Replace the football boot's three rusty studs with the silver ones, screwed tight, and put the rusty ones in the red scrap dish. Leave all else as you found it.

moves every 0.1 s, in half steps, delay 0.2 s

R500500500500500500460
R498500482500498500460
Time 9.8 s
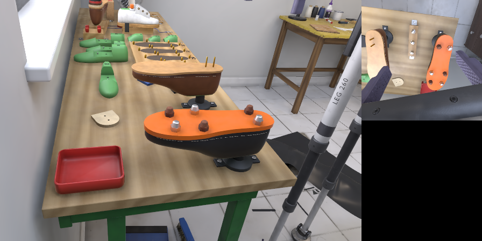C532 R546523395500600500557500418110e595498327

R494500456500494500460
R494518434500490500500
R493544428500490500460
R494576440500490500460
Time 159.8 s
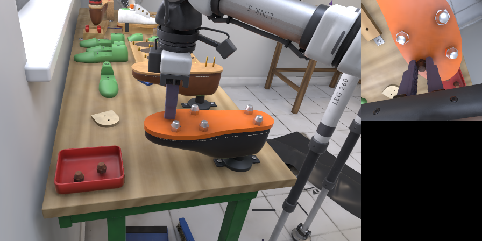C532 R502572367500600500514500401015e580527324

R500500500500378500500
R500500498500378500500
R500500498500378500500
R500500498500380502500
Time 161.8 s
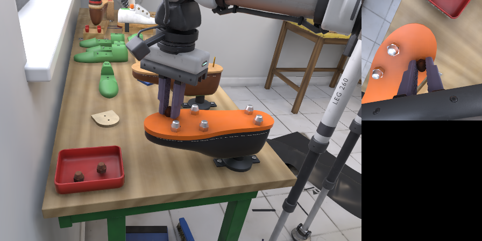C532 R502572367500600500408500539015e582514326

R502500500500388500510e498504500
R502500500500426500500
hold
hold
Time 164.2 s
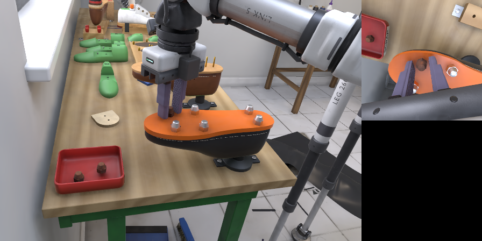C532 R502572367500600500577500563025e579529323

R500500500498620500500
R500500500500620500500
R500500500500622498500
R500500500500622498500
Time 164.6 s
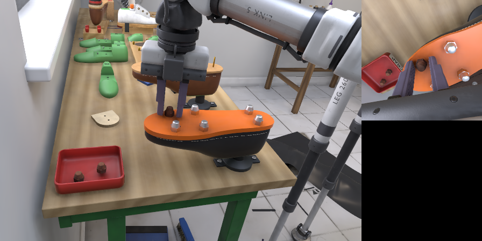C532 R502572367500600500599500485025e579528323

R500500500500622500500e502486502
R500500500500620500500
R500500498500616500500
R500500500500596500500
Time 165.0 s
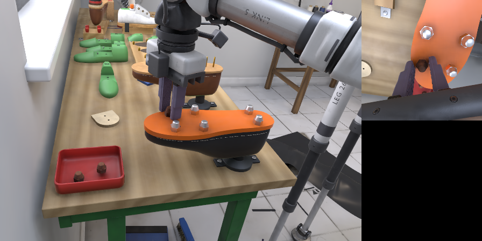C532 R502572367500600500555500417025e579530324

R500500500500568500482
R500500500500542500500
R500500500500524500500
hold
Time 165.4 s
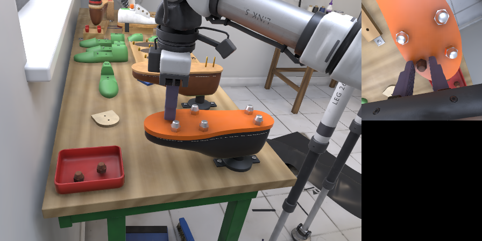C532 R502572367500600500499500400025e579530323

hold
hold
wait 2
R500500500500454500500
R500500500500408500500
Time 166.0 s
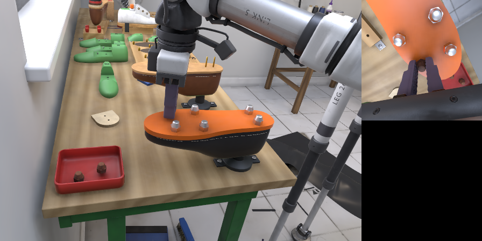C532 R502572367500600500492500400015e579530323

R500500500500382500500
R500500500500380500500
R500500500500378500500
R500500500500378500500
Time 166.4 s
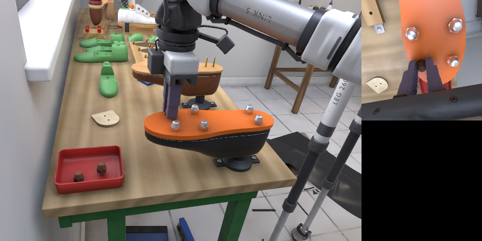C532 R502572368500600500540500408015e579528324

R500500498500378500500
R500500498500378500500
R500500498498378500500
R502500498498378500500
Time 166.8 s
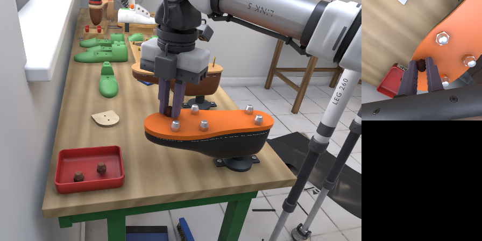C532 R502572368500600500595500468015e580525324

R502500498500380500500
R502500498500380500500
R502500498500378500500
R502500498500378500500
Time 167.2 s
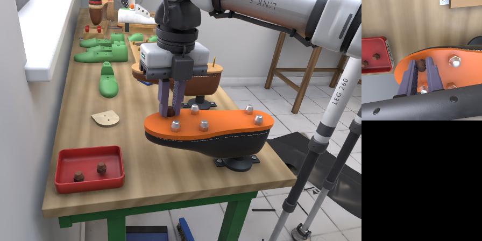C532 R502572368500600500587500549015e581520325

R502500498500378500500
R504500498500378500500e505478505
R504500499500378500500e500498500
R504500499500380500500
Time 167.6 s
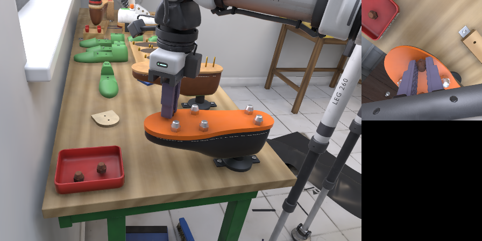C532 R502572368500600500522500598015e582515326

R502500500500380500500e500494502
R502500500500380500500e498502500
R502500500500378500500
R502500500500378500500e500506498
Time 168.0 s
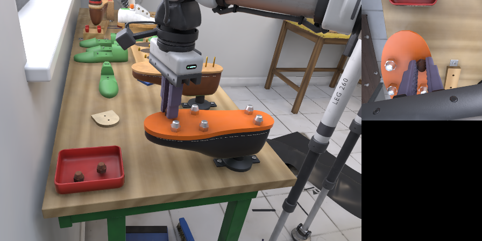C532 R502572367499600500443500582015e582513326

R502500500500378500500e498508498
R502500500500380500500
R502500500500380500500
R502500500500388500510
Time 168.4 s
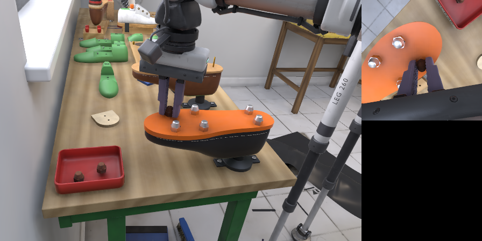C532 R502571367500600500401500512015e582515326

R500500500500428500500
R500500500500470500500
hold
R500500500500508500500
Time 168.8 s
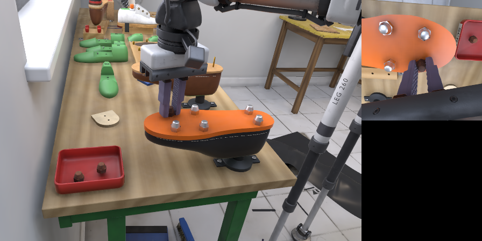C532 R502571367500600500417500444016e583510327

R500500500500546500500
R500500500500590500500
R500500500500616500500
R500500502500620500500e491534491
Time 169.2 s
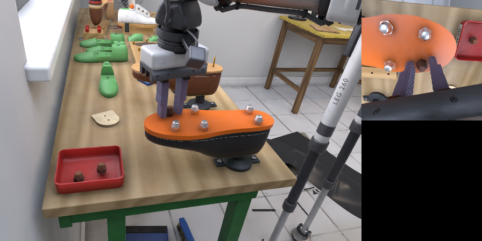C532 R502571367500600500413500452025e583511327

R500500500498620500500
R500500502500622500500
R500500500500622500500
R500500500500622500500
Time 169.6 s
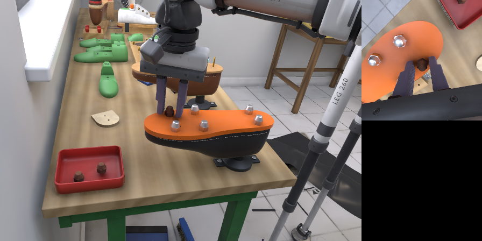C532 R502571367500600500404500530025e582517325

R500500500498620500500
R500500502500620500500
R500502500500622498500
R500500500500622500500
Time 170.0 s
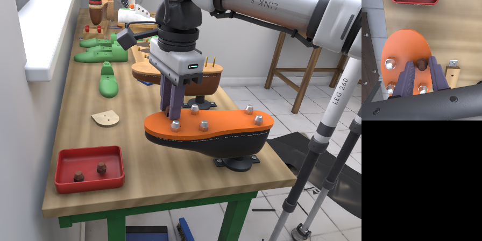C532 R502571367500600500458500591025e581521324

R500500500500622500500
R500500500500620500500
R500500500500620500500e494524499
R500500500500620500500
